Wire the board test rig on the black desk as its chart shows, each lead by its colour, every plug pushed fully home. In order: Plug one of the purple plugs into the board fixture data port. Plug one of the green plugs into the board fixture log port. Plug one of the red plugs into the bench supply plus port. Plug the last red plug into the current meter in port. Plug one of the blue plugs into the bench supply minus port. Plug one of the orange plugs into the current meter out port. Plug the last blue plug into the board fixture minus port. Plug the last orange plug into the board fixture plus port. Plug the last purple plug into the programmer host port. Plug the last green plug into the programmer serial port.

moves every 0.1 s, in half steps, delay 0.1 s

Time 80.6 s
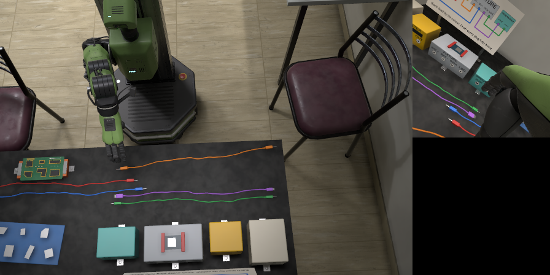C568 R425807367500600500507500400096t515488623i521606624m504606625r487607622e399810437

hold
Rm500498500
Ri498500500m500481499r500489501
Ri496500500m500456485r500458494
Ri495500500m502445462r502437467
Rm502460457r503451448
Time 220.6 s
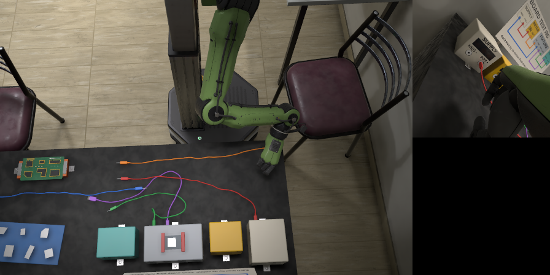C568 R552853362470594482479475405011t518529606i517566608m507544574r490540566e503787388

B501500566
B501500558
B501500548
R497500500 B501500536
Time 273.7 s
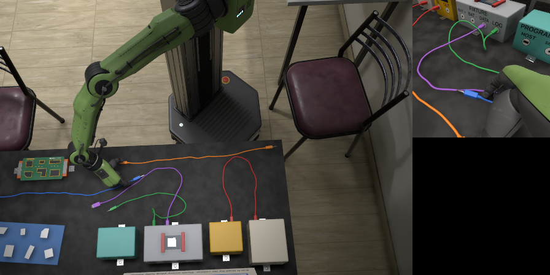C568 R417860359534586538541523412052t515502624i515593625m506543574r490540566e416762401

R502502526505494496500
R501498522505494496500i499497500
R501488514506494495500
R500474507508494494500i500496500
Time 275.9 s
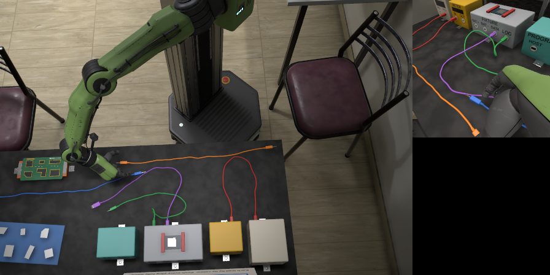C568 R417849363537580547550525417051t515502624i515592625m506543574r490540566e416757400

R501480502
R500494500
hold
hold
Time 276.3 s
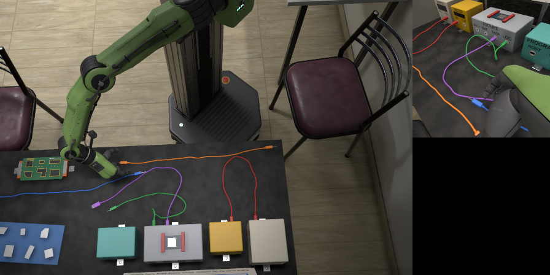C568 R417846364537580547550525417051t515502624i515592625m506543574r490540566e416752401

hold
R500504500497502500500t500502500i500497499
R499508496496504501500t501506496i501489487
R498512494494506502500t501511489i501487483
R497512492494506502500t501511483i501490485
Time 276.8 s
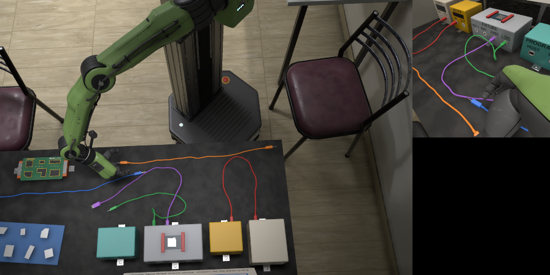C568 R417847363538581545549524416045t515504624i515586622m506543574r490540566e416753401

R497512492491506501500t500509486i501491494
R499514491490506500500t500510493i501490499
R497516490489508498500t501510498i501495500
R497518490489510498500t502510499i501495500
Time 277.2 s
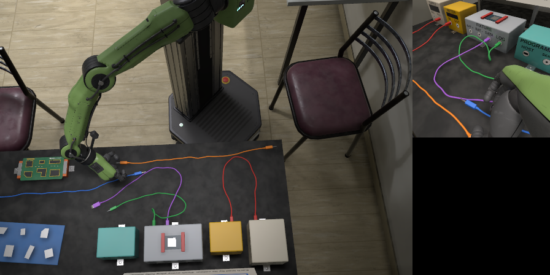C568 R416849361539583539545520413024t516518607i517571608m506543574r490540566e416756403

R496518491489510498500t500499499i500498499r500500499
R497518490490510500500t500503498i501491497m500500497r500500497
R497518490490510500500t499500500i500499500m500501500r500499500
R497518490490510500500t501502501m500500501r500500501
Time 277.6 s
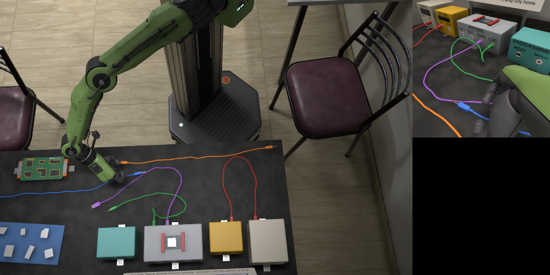C568 R416853359542586530539512409015t517525606i518565607m506543574r490540565e416761406

R497518492492510499500t500501500i500499500m500500501
R499516491492510499500t501508497i502491496m500500498r500501498
R498514494493508500500t500502500i500498500m499500500r500501500
R498510494494506502500t500499501i499504502m500500501r500500501
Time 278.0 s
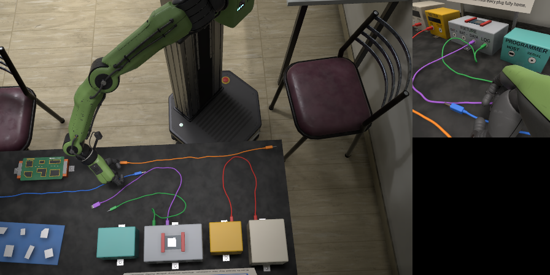C568 R415857356545587521533506406009t517529605i518562606m506544573r490540565e418766408

R498508494497504502500
R499508496497504502500
R499506496
hold
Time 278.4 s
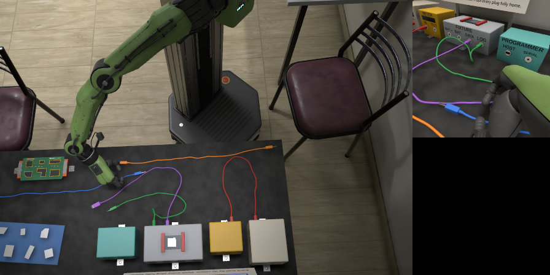C568 R415859355545588517529504405012t517528606i517565608m506544574r490540566e419769409

hold
hold
R501512502497504502500
R501524502496506505500
R501528502495508506500
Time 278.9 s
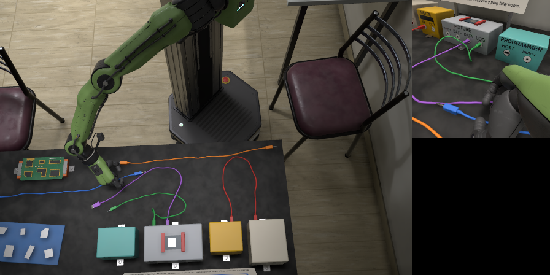C568 R415860355544588516528503404012t517528606i517566608m506544574r490540566e419770409

R501528502495506506500
R501524502496506505500
R500518500498504504500
R499510498
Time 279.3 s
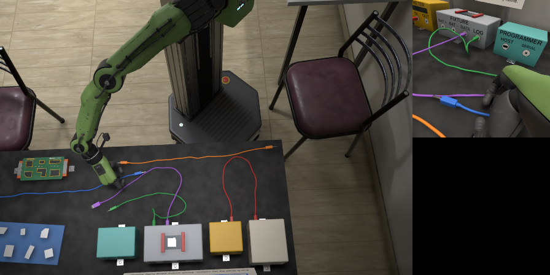C568 R415866355541591511523501403012t517528606i517566608m506544574r490540566e420773411

R500504500
R508502501499500496500
R518502504501500492500
R528502507502500489500
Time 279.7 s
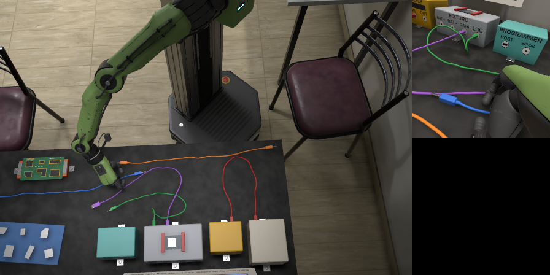C568 R415867355541591510523500403012t517528606i517566608m506544574r490540566e420774411

R530502508503500488500t500500501
R531502509503500488500
R531502509503500488500
R529502509502500489500
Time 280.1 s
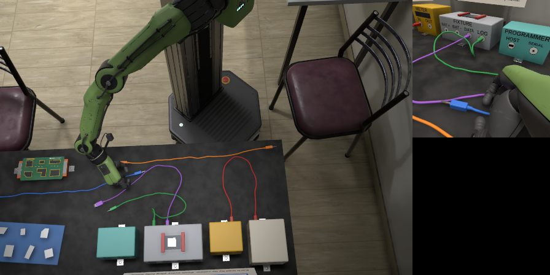C568 R421867356548587511523500403011t517528606i517565607m506544574r490540566e421775412

R526502508501498492500
R523502508502498496500i500501501
R519502506502498499500
R514502505502498499500
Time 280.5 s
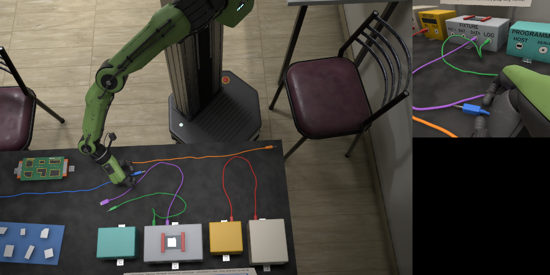C568 R426867357553584513524500403011t518529606i517566607m506544574r490540566e421775413

hold
Rt499499501
hold
Rt500504500i500496500
Rt500505500i500495500
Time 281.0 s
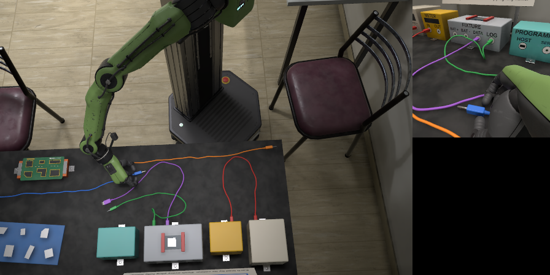C568 R427867358553584514524500403011t518529606i518566608m506544574r490540566e420774413

hold
Ri501495500
R502504503i501495500
Rt500501500i501495500
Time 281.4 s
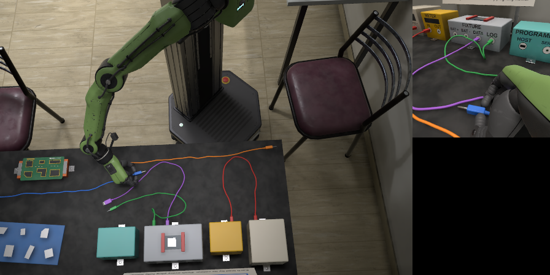C568 R427867357553584514525500403003t518533606i518560608m506544574r490540566e420774413

Rt499502500i500495500
Rt499500500i499500500
Rt500507496i501493496m500500499r500500499
Rt501515492i503486491m500500497r500500497
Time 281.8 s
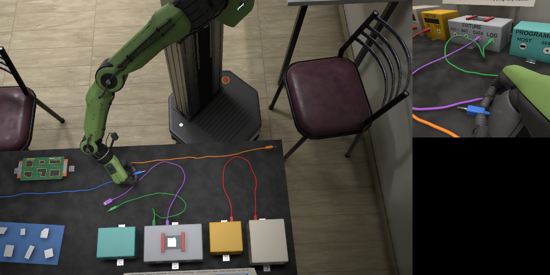C568 R427867357553584513525500403002t518534606i518557608m506544574r490540566e420775413

Rt502520488i504481487
R501494504502498496500m500500497r500500497
R502484503505496494500m500500497r500500497
R504474502507492492500t502519489i503482488m500500497r500500497
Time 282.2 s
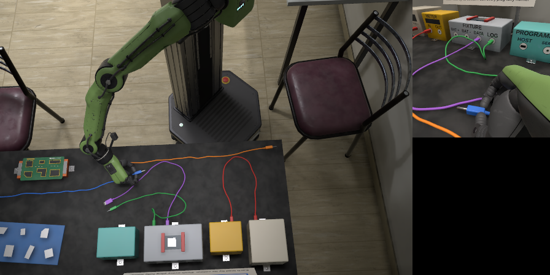C568 R427866358554583514525500403000t518535606i519557608m506544570r490541563e420775413

R506468501507490492500t501514492i502486491m500500497r500500497
R508470501507490492500t501510495i502490494m500500497r500501497
R510478500508492494500t501509495i501490494m500500497r500501497
R507488500m500500497r500501497
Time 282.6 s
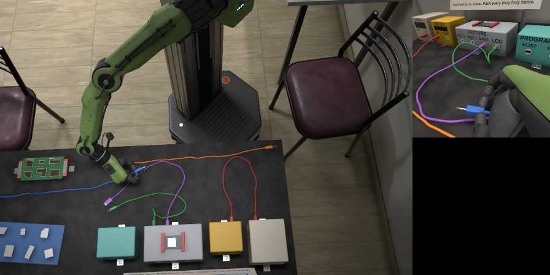C568 R429861358556580522531503405000t518535606i522556608m507544566r490541559e419771410

Rm500500497
hold
Rt501510495m500501499r500501499
hold
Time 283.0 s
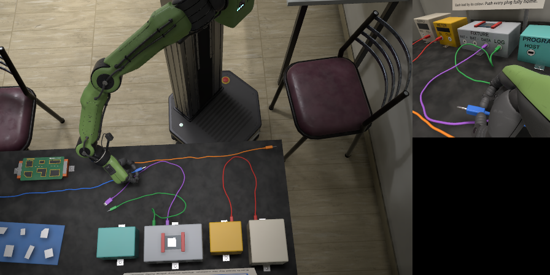C568 R429860358557579523532505406000t518535606i519556608m507544563r490542556e418769409

hold
R512488493504500495500
R525474487510500490500
R538458477519500486500
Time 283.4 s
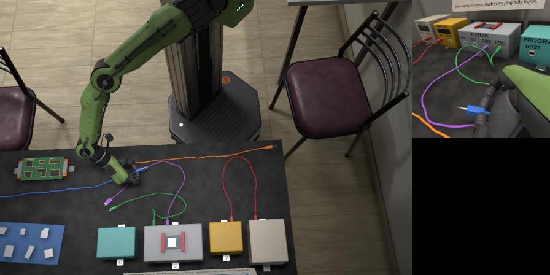C568 R431858357559577525533506406001t518535606i519556608m507545563r490543556e418769409

R547446473527502483500
R552442469533504484500
R550444471533504484500t501512494i501488493
R539454476525502489500t501514493i502487492
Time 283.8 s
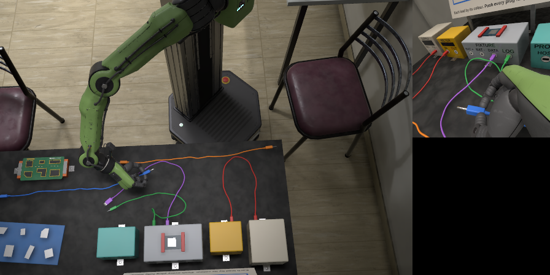C568 R441847352567564538533521408001t518535606i520556608m507545563r490543556e419762402

R527466486515500494500t502516491i500485490
R514482492t502512493i497490493m500501499r500501499
R504494499500500497500t502509495i500490494
hold
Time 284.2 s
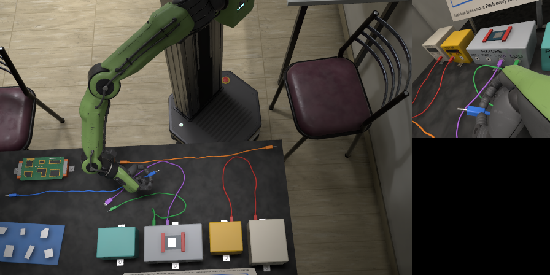C568 R446841349570557544533528410001t517535606i519556608m506545563r490543555e420757397

R500500500t502510495r500500501
hold
hold
hold
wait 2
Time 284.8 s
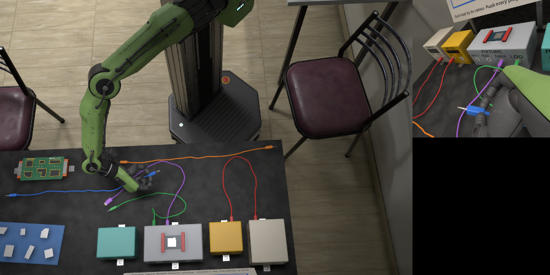C568 R446841349570557543533528410001t517535606i518556608m506546562r490544556e420758398

B500500501
B500500509
B500500523
B500500539
R504500499501498502500 B500500552
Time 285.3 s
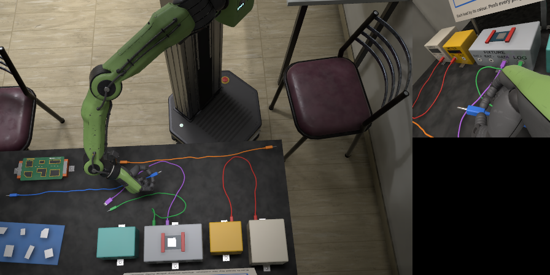C568 R449841348569557545536527411001t517535606i518556608m506546562r490544556e422758396

R504500499 B500500563
R504498499 B500500571
B500500575
B500500576
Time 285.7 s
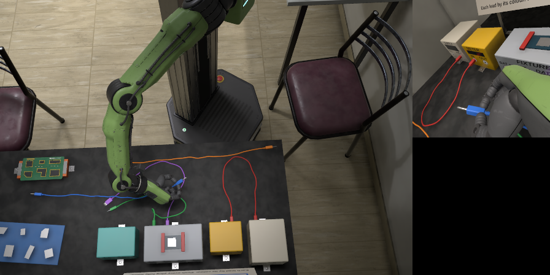C568 R474841341560557557551528419001t518535606i518556608m506546562r490544556e439757383

B500500574
B500500569
B500500562
B500500551
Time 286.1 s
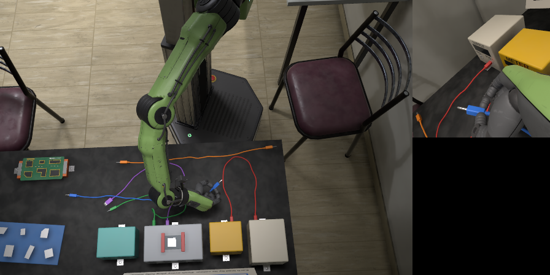C568 R506841338546557568567528431001t518535606i518556608m506546562r490544556e463757371

B500500538
R497500500 B500500523
hold
R494502499t500509495
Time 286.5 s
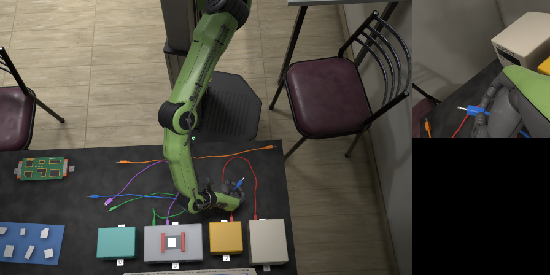C568 R523841339537557573575528440001t518535606i518556608m506546562r490544556e476757367

hold
hold
hold
hold
